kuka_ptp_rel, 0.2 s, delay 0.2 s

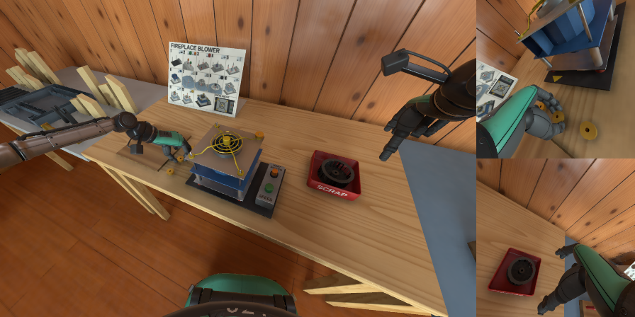R joints 110 82 -88 132 -116 95 -99, 438 -323 228, 0 0 -100, 82 -57 0, 96, tips 15 -12 123, 23 106 124, 6 106 126, -10 40 66, -22 39 60. L joints 81 64 -91 88 111 -45 -50, 535 264 16, 2 0 -100, -49 87 -1, 21, tips 15 -27 125, 24 -62 126, 7 -65 126, -10 -40 66, -21 -39 60. Torso joints 233. Base. Head 4 41. Camera 142 6 481, 66 5 -75, 7 -100 -1

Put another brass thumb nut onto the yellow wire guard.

L: PTP_REL {A1 0.65, A2 0.44, A3 0.40, A4 0.64, A5 -0.27, A6 -0.85, A7 0.75}
L: GRIP(3.6)
L: SET_thumb({thumb_x 0.5, thumb_y -3.2, thumb_z -1.2})
L: SET_index({index_x -0.2, index_y 3.0, index_z -1.0})
L: SET_middle({middle_x 0.2, middle_y 2.0, middle_z -1.0})
L: SET_ring({ring_x 0.0, ring_y 0.0, ring_z -1.0})
L: SET_little({little_x 0.5, little_y 0.0, little_z -1.1})
